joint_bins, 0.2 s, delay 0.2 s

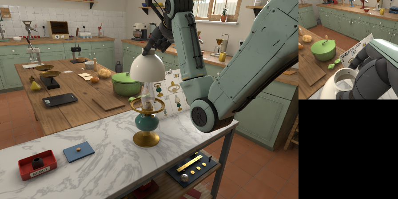R joints 3 20 132 -15 -103 61, 646 -54 473, 53 30 -80, 49 -87 0, 32, tips 19 21 149, 20 90 150, 8 54 76, -13 51 67. Torso joints 795. Camera -26 415 614, 74 -53 -41, -56 -82 4

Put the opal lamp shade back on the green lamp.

128 116 120 129 147 132 37 128 128 128 128 128 128 128 128 128 128 128 128 128
